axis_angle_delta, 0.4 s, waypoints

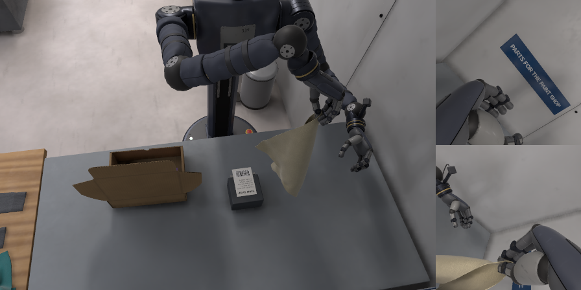R 566 130 537, 39 -2 -92, 17 98 6, 0, tips 18 43 125, 24 53 127, 7 46 125, -13 47 122, -27 49 109. L 580 313 265, 57 -82 0, -82 -57 0, 40, tips 15 -19 124, 21 -74 125, 4 -74 126, -12 -75 121, -27 -76 110. Base. Camera 986 -214 1196, -49 9 -87, 14 99 3

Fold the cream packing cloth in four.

right position: 1.0 0.1 0.0; rotation: -0.22 -0.66 0.72 16.0; thumb: 0.2 3.4 -1.8; index: -0.5 -2.1 -1.0; middle: -0.3 -0.8 -0.5; ring: 0.0 0.0 0.0; little: -0.1 0.0 0.0
left position: 0.0 0.0 0.0; gripper: 4.0; thumb: 0.0 0.0 0.0; index: 0.0 0.0 0.0; middle: 0.0 0.0 0.0; ring: 0.0 0.0 0.0; little: 0.0 0.0 0.0
base: 0.0 0.0 0.0
